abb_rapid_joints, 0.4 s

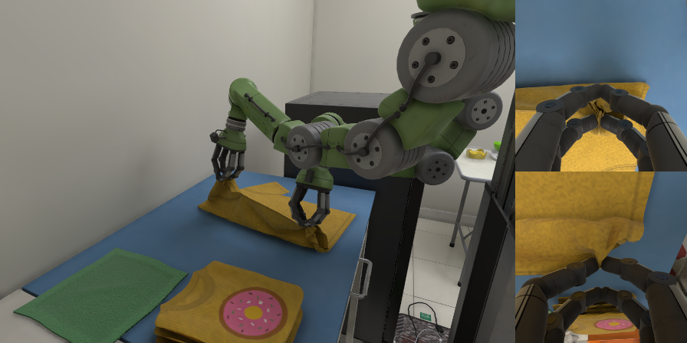R joints -26 -41 58 100 157 125 -3, 349 26 87, 5 43 -90, -99 14 1, 0, tips 18 -9 143, 18 7 143, -18 5 143, -18 -5 143. L joints -30 33 35 46 113 136 -41, 632 -37 151, 20 18 -96, 95 -26 15, 0, tips 18 4 147, 18 -5 148, -18 -9 145, -18 7 144. Torso joints 702. Base. Camera 161 702 488, 41 -84 -35, -90 -43 -1
T_ROB_R: MoveAbsJ [-26.4,-41.3,58.2,100.1,157.4,125.0,-2.9], vmax, fine, tool0;
T_ROB_R: g_MoveTo 0.0;
T_ROB_R: Set_thumb [17.8,-8.6,143.3];
T_ROB_R: Set_index [18.4,7.4,143.3];
T_ROB_R: Set_middle [-18.4,4.8,142.7];
T_ROB_R: Set_ring [-18.4,-4.5,142.6];
T_ROB_L: MoveAbsJ [-30.2,32.6,34.6,46.2,112.8,136.3,-40.7], vmax, fine, tool0;
T_ROB_L: g_MoveTo 0.0;
T_ROB_L: Set_thumb [18.4,4.0,146.6];
T_ROB_L: Set_index [18.4,-4.9,147.8];
T_ROB_L: Set_middle [-18.4,-9.2,144.8];
T_ROB_L: Set_ring [-18.4,6.6,144.4];
Set_torso [701.6];
Set_base [0.0,0.0,0.0];

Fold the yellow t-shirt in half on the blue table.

T_ROB_R: MoveAbsJ [-24.9,-42.7,57.5,101.7,158.6,124.0,-3.9], vmax, fine, tool0;
T_ROB_R: Set_thumb [18.0,14.3,130.1];
T_ROB_R: Set_index [18.4,-25.9,121.0];
T_ROB_R: Set_middle [-18.4,-27.0,120.7];
T_ROB_R: Set_ring [-18.4,27.1,120.6];
T_ROB_L: MoveAbsJ [-32.5,33.8,31.9,46.2,113.9,132.4,-39.1], vmax, fine, tool0;
T_ROB_L: Set_thumb [18.4,-26.4,125.9];
T_ROB_L: Set_index [18.4,39.7,112.0];
T_ROB_L: Set_middle [-18.4,28.8,118.7];
T_ROB_L: Set_ring [-18.4,-30.2,118.4];
Set_base [0.0,-0.1,0.0];
